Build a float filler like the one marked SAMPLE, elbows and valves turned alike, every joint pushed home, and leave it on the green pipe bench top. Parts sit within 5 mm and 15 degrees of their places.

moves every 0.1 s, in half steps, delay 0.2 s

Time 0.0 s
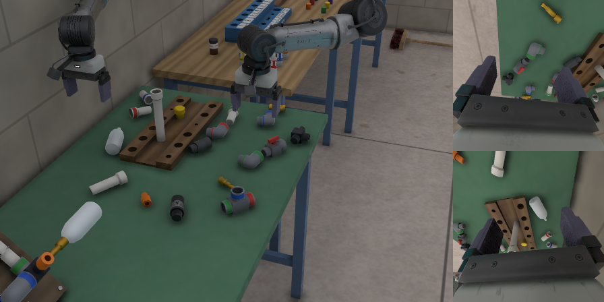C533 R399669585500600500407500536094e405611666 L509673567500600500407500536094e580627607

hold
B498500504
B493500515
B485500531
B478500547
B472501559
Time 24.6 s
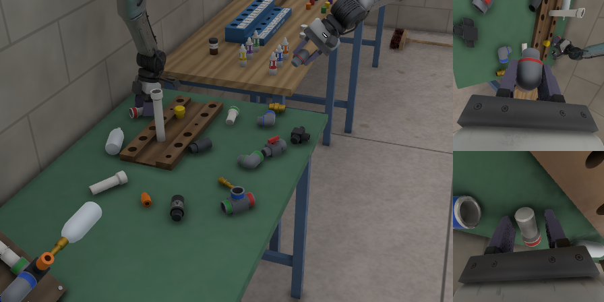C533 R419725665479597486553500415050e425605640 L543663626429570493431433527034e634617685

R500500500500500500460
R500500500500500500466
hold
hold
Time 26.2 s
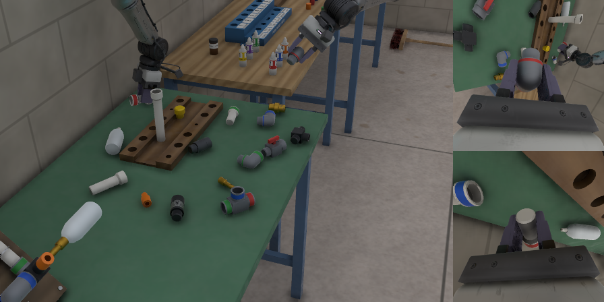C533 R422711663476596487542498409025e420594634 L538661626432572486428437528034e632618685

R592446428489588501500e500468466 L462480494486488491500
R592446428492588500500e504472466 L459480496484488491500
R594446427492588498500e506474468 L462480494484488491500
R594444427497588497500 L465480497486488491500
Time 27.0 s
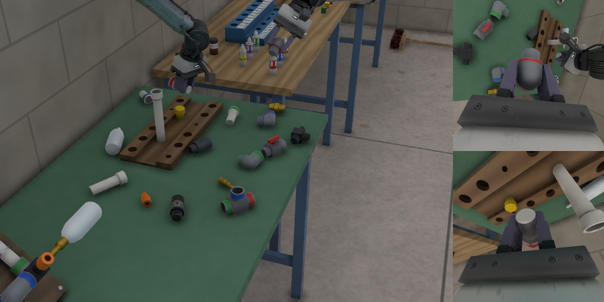C533 R459689635474596511431489428025e419582622 L524654624445575462416452526034e618625687

R602442427514582490500 L484492499493494496500
R605440426518580489500e524494470 L489494496
R606440424523578488500 L492496500498498499500
R604442428525572487500
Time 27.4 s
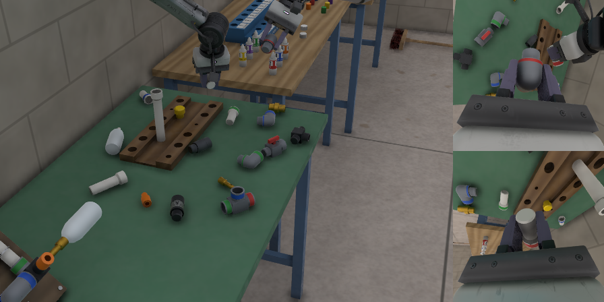C533 R480677619491596528402497480025e422580617 L520651624450574455413457525034e612627688

R598444436525566487500
R583450461523550488500 L500500500
R563460486515534492500
R539474510508516496500
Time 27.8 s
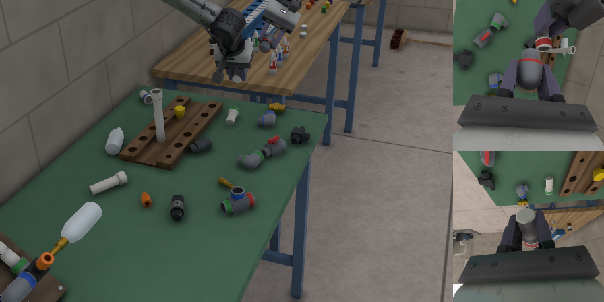C533 R501665605518589541405504532025e428580611 L519651624451574454413457525034e610627688

R519484519
R506494514
hold
hold
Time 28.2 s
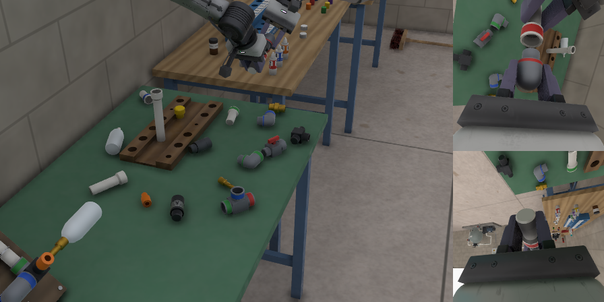C533 R511658604528585544412504547025e430581610 L519651624451574454413457525034e610627688

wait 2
R503496505
R505494510500502500500
R507492517
R509492519
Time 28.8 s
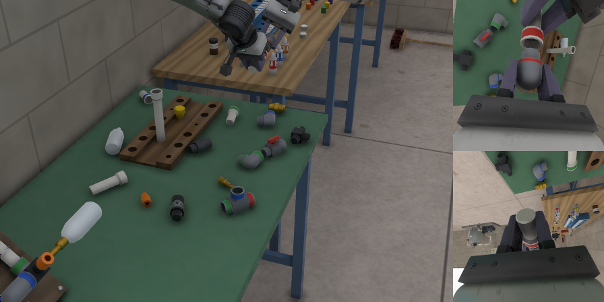C533 R511658605527585544412504546025e430581610 L519651624451574454413457525034e610627688

R510492520
R511492518
R509492518 L497502495
R508492515 L495504490
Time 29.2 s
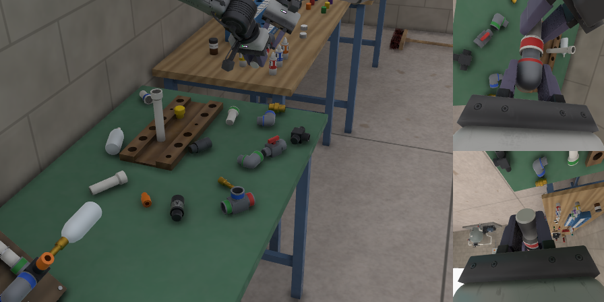C533 R513656609528585544412504547025e430581610 L519651624451574454413457525034e610627688

R507494513 L494504486
R511492518 L493506481
R515490526 L491510476
R518490531 L488512473
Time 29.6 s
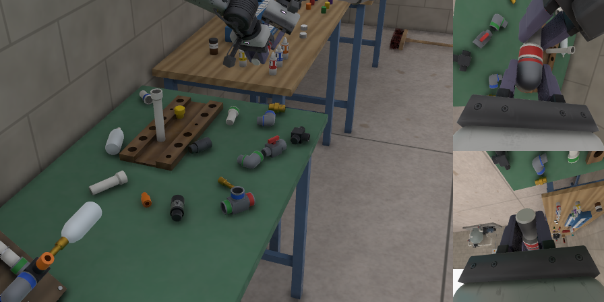C533 R513655611527586543412504547025e429581610 L518651623450573454413457525034e610627687

R519492533
hold
R519492533 L489510474498496499500
hold
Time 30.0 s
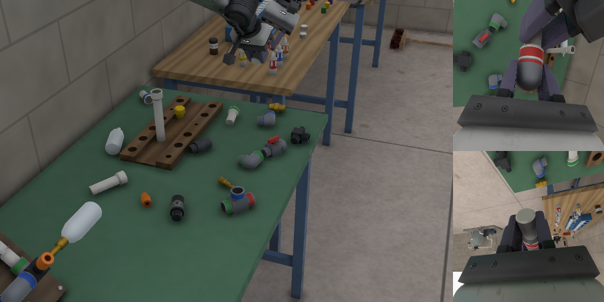C533 R513655611526588540412504547025e429580610 L518651623450574455414457526034e610627687

hold
R515496526 L495508482
R511500518 L499504489e496498492
R506504508 L501500496
R501506498 L504496501
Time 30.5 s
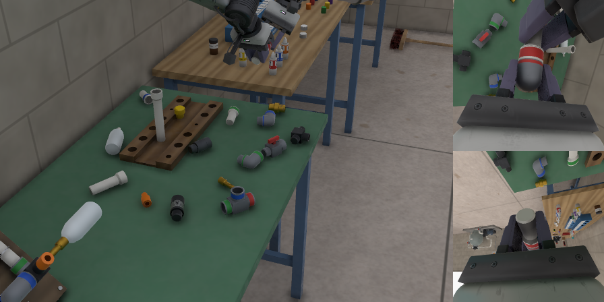C533 R513655611526587541412505547025e429580610 L518651623450574455413457526034e610627687

hold
L501496503
R497502497
hold
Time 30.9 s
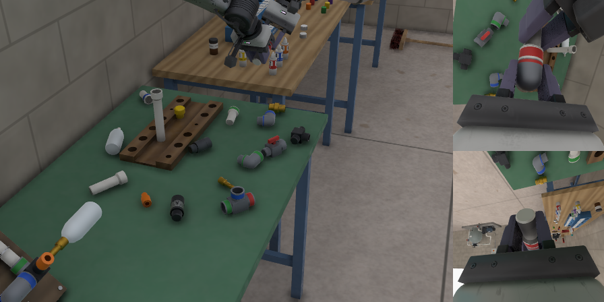C533 R514655611527586543412505547025e430581610 L518651623451575455413458525034e610626686

R497502495502500501519
hold
hold
hold
hold
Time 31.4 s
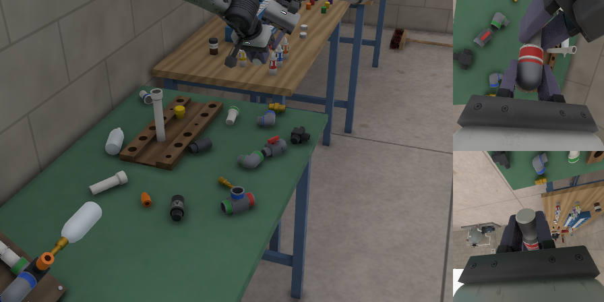C533 R514655611527586544411505546025e430581610 L518651623451575455413458524034e610627687

hold
hold
hold
R498498499
R495490494
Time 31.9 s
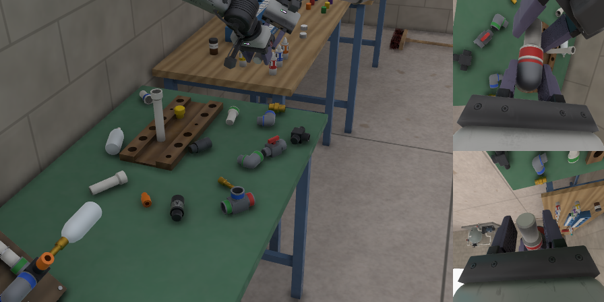C533 R513656611527586544412504547044e430581610 L519651624451573453413457525034e611627687

R493478489e493480496
R485464483
R470454482498496499500
R437460493494484500500 L500500500
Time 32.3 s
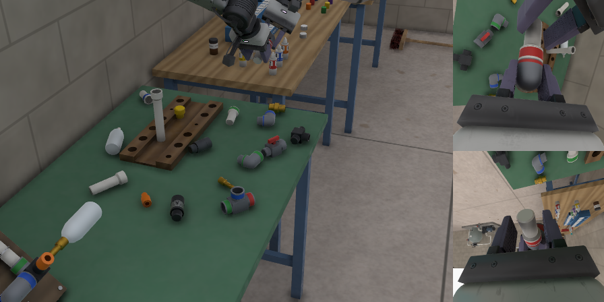C533 R512653609527586544412504547044e429579610 L519651624451573453413457525034e611627687

R403474507491472503515
R376494522486462504500
R361510530484456503500
R356528532484454503500
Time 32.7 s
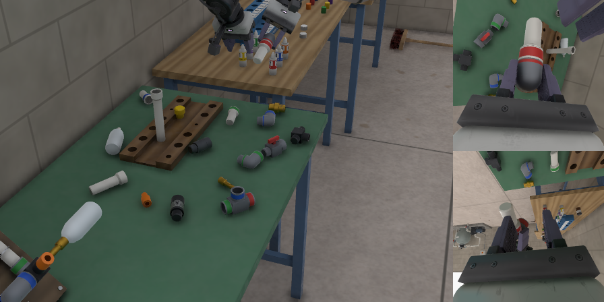C533 R498646608521588543406505534044e421570613 L519651624451573453413457525034e611627687

R358542531486454506500
R365558529486456506500
R370568528484458503500
R376576526484460503500
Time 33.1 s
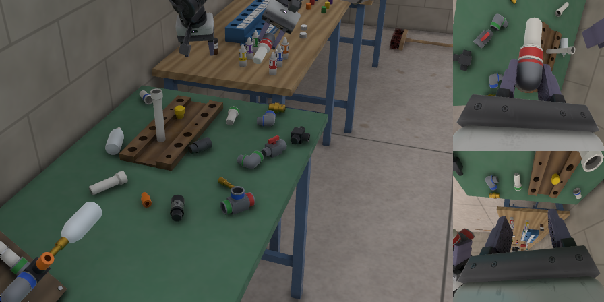C533 R469652615505593537400505502059e410558623 L519651624451573453413457525034e611627687

R386578523486462504500
R413566517491470503500
R441548513493480502500
R471526506496490501500
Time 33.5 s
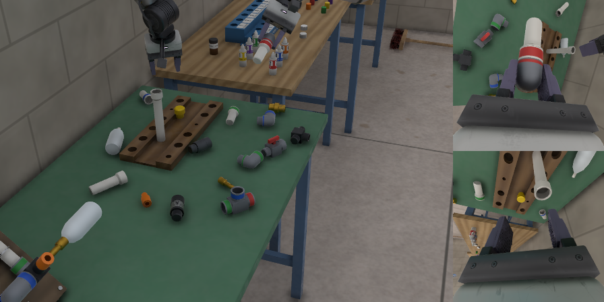C533 R444668620494596527403501474059e406555628 L519651624451574453413457525034e611627687

hold
hold
hold
hold
R500516500
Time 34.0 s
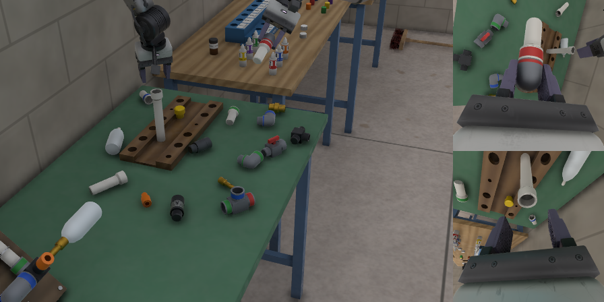C533 R438672621492597524405500468059e406557628 L519651624451573453413457525034e611627687

R499534502
R499554504
R499562504
R499558504
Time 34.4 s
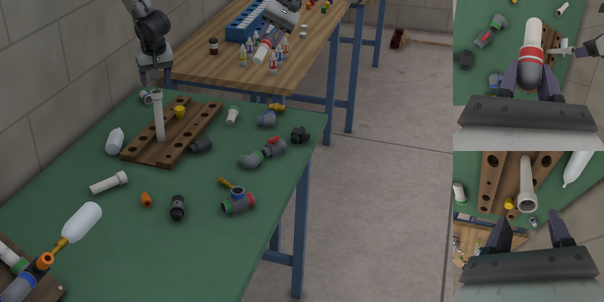C533 R438677621492597525405501468059e407559628 L519651624451574453413457525034e611627687

R499544504500500500460e519536487
R499526504499500502460
R500510500499500502460
R500502500500500500460
